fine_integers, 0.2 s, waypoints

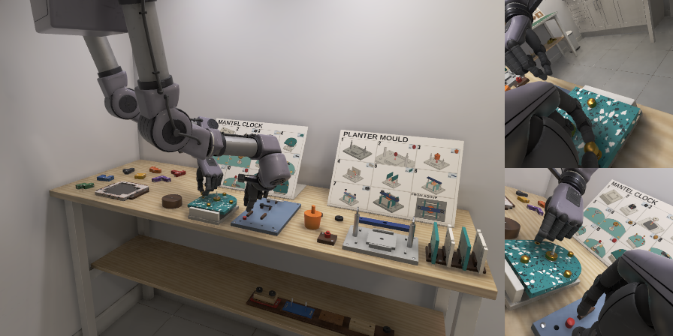R 413 -75 77, -6 30 -95, 50 84 23, 5, tips 15 30 124, 21 57 125, 5 43 74, -11 40 66, -27 38 59. L 368 131 52, -18 -4 -98, 0 100 -4, 3, tips 16 -33 108, 22 -56 109, 5 -45 63, -12 -43 55, -28 -40 51. Base. Camera -210 -922 511, 57 77 -28, 80 -59 2
41263,-7511,7710,-7561,-28801,-4212,486,1522,3018,12419,2132,5699,12506,500,4309,7371,-1129,3981,6571,-2707,3771,5902,36785,13125,5241,-49,-29616,564,255,1553,-3273,10774,2167,-5591,10939,500,-4466,6315,-1179,-4290,5542,-2782,-4050,5084,0,0,0

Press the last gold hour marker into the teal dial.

40735,-6584,7644,-7414,-28653,-4834,0,1573,3885,12219,2082,5108,12257,500,4310,7226,-1153,4047,6545,-2704,3810,5830,36799,13129,5252,-49,-29619,563,0,1646,-3855,10543,2168,-4908,10548,500,-4468,6306,-1168,-4294,5535,-2763,-4060,5085,-9,-12,3
